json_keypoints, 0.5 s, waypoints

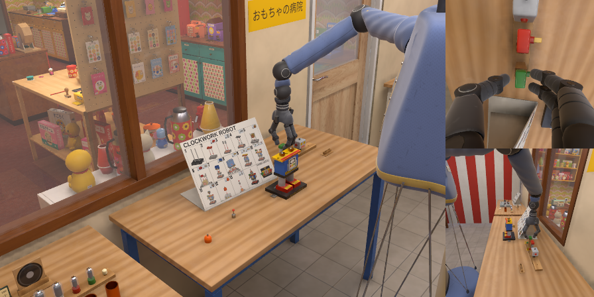R 686 -471 109, 0 0 -100, -95 31 0, 38, tips 0 -31 176, 15 30 178, -15 29 178. Base. Camera 20 1373 1000, 43 -80 -42, -89 -46 -5
{"arm": {"points": [685.8, -470.9, 229.3, 713.3, -480.2, 109.3, 658.1, -462.3, 109.3], "thumb": [0.0, -31.1, 176.4], "index": [15.2, 29.5, 178.1], "middle": [-15.2, 29.2, 177.8]}, "base": [0.0, 0.0, 0.000]}

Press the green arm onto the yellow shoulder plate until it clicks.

{"arm": {"points": [685.3, -471.2, 229.6, 708.5, -479.0, 109.6, 662.4, -464.1, 109.5], "thumb": [0.0, -27.1, 176.4], "index": [15.2, 24.5, 178.1], "middle": [-15.2, 25.2, 177.8]}, "base": [0.0, 0.0, -0.001]}
